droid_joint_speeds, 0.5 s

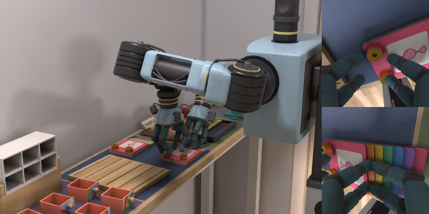R joints 65 67 -88 121 -87 51 -44, 379 -130 842, 1 54 -84, 1 -84 -54, 0, tips 19 -10 131, 19 1 127, -19 -2 126, -19 -15 130. L joints 100 10 -113 96 -77 71 -32, 391 -14 869, -9 2 -100, -38 -92 1, 32, tips 18 24 131, 19 -24 131, -19 -24 131, -19 24 131. Torso joints 672. Base. Camera -336 1298 1455, 48 -83 -29, -87 -50 -1

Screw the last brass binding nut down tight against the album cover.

[0.00, 0.00, 0.00, 0.00, 0.00, 0.00, 0.00, 1.00, 0.000, 0.000, 0.000, 0.000, 0.000, 0.000, 0.000, 0.000, 0.000, 0.000, 0.000, 0.000, 0.11, -0.04, -0.12, 0.02, 0.06, -0.29, 2.17, 0.72, 0.000, 0.000, 0.000, 0.000, 0.000, 0.000, 0.000, 0.000, 0.000, 0.000, 0.000, 0.000, 0.001, 0.000, 0.000, 0.000]
